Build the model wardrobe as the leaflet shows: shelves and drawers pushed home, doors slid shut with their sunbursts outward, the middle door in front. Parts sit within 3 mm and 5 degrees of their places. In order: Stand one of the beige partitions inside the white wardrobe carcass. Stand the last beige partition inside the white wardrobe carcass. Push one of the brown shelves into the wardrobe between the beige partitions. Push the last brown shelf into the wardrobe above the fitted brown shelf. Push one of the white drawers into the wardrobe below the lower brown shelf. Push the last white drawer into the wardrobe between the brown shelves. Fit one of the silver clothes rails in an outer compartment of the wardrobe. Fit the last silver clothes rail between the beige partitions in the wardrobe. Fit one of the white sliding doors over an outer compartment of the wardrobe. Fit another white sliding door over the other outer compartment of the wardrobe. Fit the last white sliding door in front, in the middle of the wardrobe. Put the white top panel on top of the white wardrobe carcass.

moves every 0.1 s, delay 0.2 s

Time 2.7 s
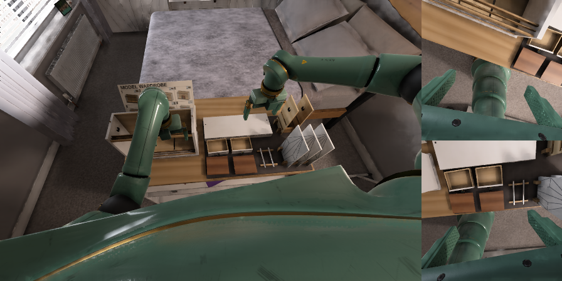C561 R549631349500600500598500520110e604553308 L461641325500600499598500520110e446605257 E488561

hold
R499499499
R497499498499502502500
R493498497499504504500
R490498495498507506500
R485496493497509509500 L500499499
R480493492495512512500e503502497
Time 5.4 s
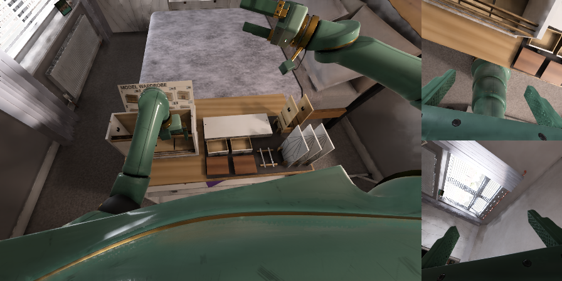C561 R522547365411491544479421442110e621557288 L462641325500600499598500520110e446605257 E488561

R539483519451513539500
R536491514452511539500
R531498508454510538500
R527502503456510536500
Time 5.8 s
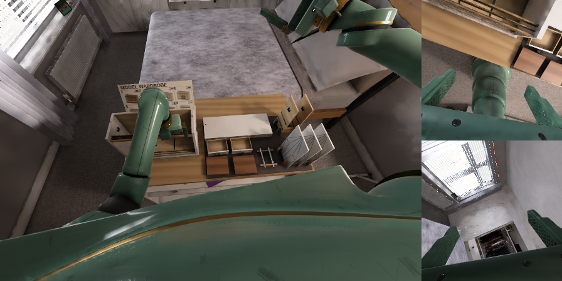C561 R539536375430487571529405510110e625554283 L462641325500600499598500520110e446605257 E488561

R523506498458510534500e506494490
R520508494460510531500e506491491
R516510489461509527500e506490491
R513510485464509523500e505489492
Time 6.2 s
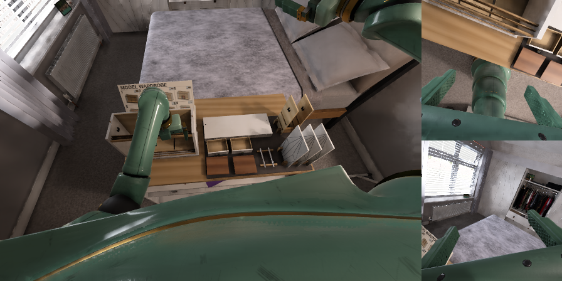C561 R551537376445504583574456551110e629551278 L462641325500600499598500520110e446605257 E488561

R510509482467509520500e504487494
R509508479469509517500e503487495
R507507477471509513500e504487494
R505506476474508510500e503487495
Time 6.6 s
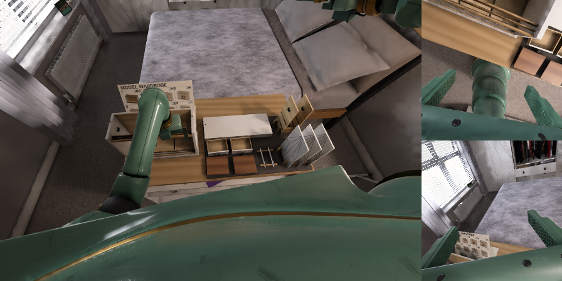C561 R557541371450529582587514548110e631545274 L461641325500600499598500520110e446605258 E488561

R505505476477507508500e503486494
R504504477480506506500e501488497
R502502478482505504500e502488497
R502501480485504502500e501489498
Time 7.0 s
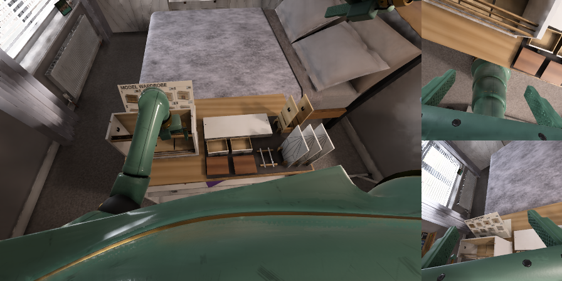C561 R560544361453551572586544526110e632541272 L462641325500600499598500520110e446605257 E488561

R502501482488503501500e500490497
R501501485490503501500e501492498
R500500489492502501500e502493498
R500499492495501501500e500495500
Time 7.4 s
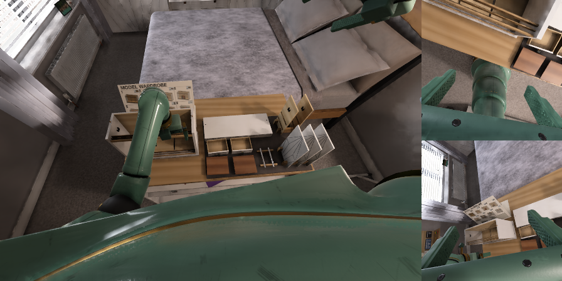C561 R561545352455564562585552509110e633537271 L462641325500600499598500520110e446605257 E488561

R500500495497501500500
hold
hold
hold
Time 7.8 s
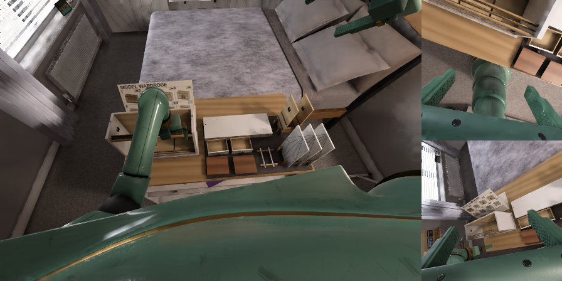C561 R561545349455568558584554502110e633534270 L461641325500600499598500520110e447605257 E488561

Le495499501
Le481498504
R500500500 Le467496508
L499500500e460492512
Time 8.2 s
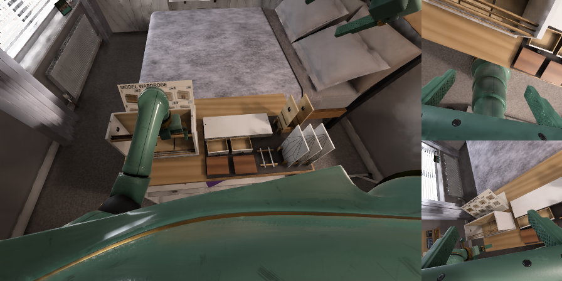C561 R561545349456569558585553502110e633534270 L462641325500600499598500520110e446605258 E488561

Le459488514
Le459485516
Le461481517
L500499500e464477518
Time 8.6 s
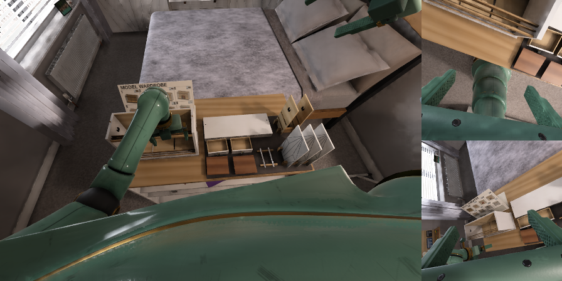C561 R561545349455569558585553502110e633535270 L462641325499600500598501520110e431602262 E488561

Le468474518
Le472473519
L500499500500500499500e475471519
L499494499e479472517
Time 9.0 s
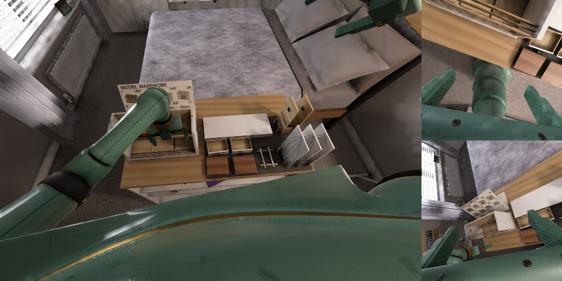C561 R561545349455569558585553502110e633535270 L462641325499600500598501520110e416593270 E488561

L498480499e484476513
L496467498e484476511
L491457497e481472510
L485453495
